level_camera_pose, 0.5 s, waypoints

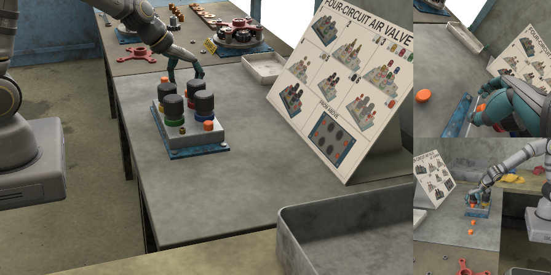R -67 494 1174, 0 100 0, 99 0 11, 41, tips 12 12 105, 20 66 105, 6 67 106. Base. Camera 562, -1 49 87, 100 2 0
R483623543500600500599500511041t500500500i500500500m500500500 B500500500

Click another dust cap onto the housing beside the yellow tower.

R467628582501600501600499510041
